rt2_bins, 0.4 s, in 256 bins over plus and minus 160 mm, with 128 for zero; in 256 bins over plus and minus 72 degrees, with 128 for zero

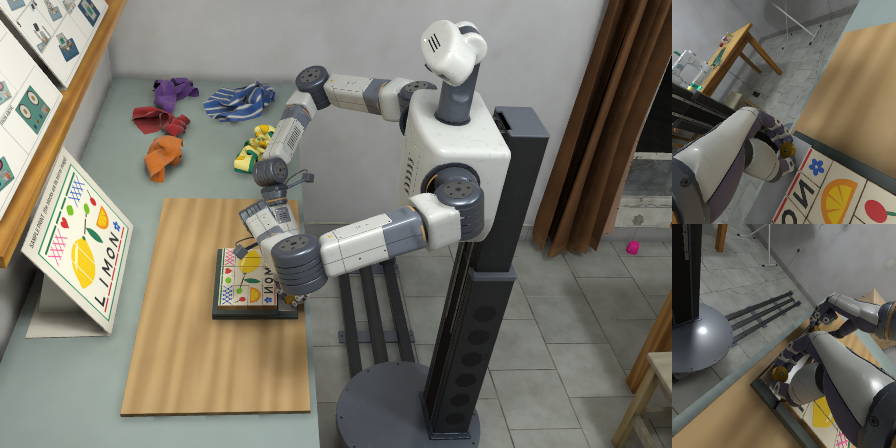R 393 -86 853, -1 -1 -100, -33 94 0, 18, tips 15 30 124, 24 63 125, 6 63 125, -10 43 56, -22 42 51. L 394 84 852, -1 0 -100, 83 -55 0, 17, tips 15 -30 124, 24 -63 125, 7 -62 125, -10 -43 56, -22 -42 51. Base. Camera 471 1316 2029, -11 -79 -61, -99 8 7

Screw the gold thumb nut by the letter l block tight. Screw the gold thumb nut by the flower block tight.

0 127 128 128 128 128 70 248 128 132 126 127 126 127 128 127 127 128 128 128 128 128 128 128 128 128 128 128 69 247 127 135 131 128 125 129 128 125 129 128 128 128 128 128 128 128 128 128
